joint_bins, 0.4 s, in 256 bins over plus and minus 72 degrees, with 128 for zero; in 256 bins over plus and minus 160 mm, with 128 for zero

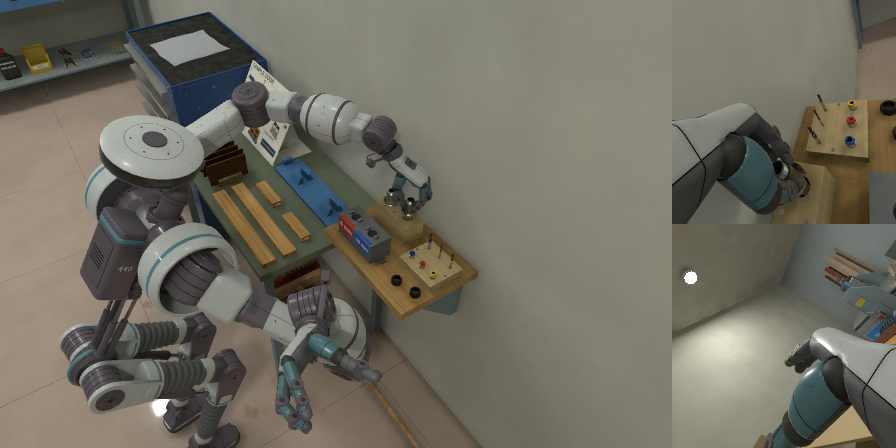R joints 77 33 61 139 -54 -60 67, 111 -775 450, 2 -99 16, -97 2 23, 119, tips 21 -14 152, 30 130 154, 6 130 154. L joints 140 6 -94 76 95 -55 15, 799 -283 134, -1 0 -100, -54 84 0, 21, tips 22 -37 153, 33 -78 155, 8 -78 154. Torso joints 273. Camera -142 -1095 1217, 45 57 -69, 78 -63 -1

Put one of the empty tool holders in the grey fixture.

128 127 128 128 128 128 128 255 128 128 128 128 128 128 128 128 128 140 127 124 132 121 122 165 12 128 128 128 128 128 128 128 128 128 130
